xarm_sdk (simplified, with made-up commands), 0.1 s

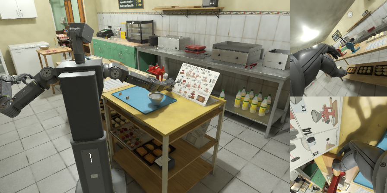R 490 -719 64, 99 -17 0, 1 1 -100, 15, tips 13 20 104, 13 59 105, 5 37 62, -8 34 56, -18 33 50. L 379 472 255, 56 -35 -75, -73 21 -65, 45, tips 12 -10 105, 20 -68 105, 5 -68 105, -9 -34 56, -18 -32 50. Base. Camera -1202 -231 765, 90 -13 -42, -15 -99 -3
right.set_servo_cartesian([490.0, -718.7, 64.3, -89.7, 0.5, -99.6])
right.set_gripper_position(158)
right.move_thumb(12.9, 20.4, 104.4)
right.move_index(13.3, 59.5, 104.9)
right.move_middle(4.9, 36.6, 62.4)
right.move_ring(-8.0, 33.9, 55.5)
right.move_little(-17.6, 33.2, 49.7)
left.set_servo_cartesian([379.2, 472.4, 254.8, -139.4, -7.9, -113.0])
left.set_gripper_position(471)
left.move_thumb(12.3, -10.4, 104.8)
left.move_index(20.2, -67.9, 105.4)
left.move_middle(5.3, -67.6, 105.2)
left.move_ring(-8.6, -33.9, 55.6)
left.move_little(-18.4, -32.4, 50.4)
base.move(0.0, 0.0, 0.0)

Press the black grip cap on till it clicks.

right.set_gripper_position(111)
right.move_thumb(11.9, 24.4, 104.4)
right.move_index(12.3, 56.5, 104.9)
right.move_middle(4.8, 36.8, 61.9)
right.move_ring(-8.1, 34.0, 54.6)
right.move_little(-17.4, 33.3, 49.8)
left.set_servo_cartesian([378.9, 472.3, 254.9, -139.3, -7.9, -113.0])
left.set_gripper_position(474)
left.move_thumb(12.2, -10.5, 104.8)
left.move_index(20.2, -68.0, 105.4)
left.move_ring(-8.6, -34.1, 55.0)
left.move_little(-18.2, -32.4, 50.5)
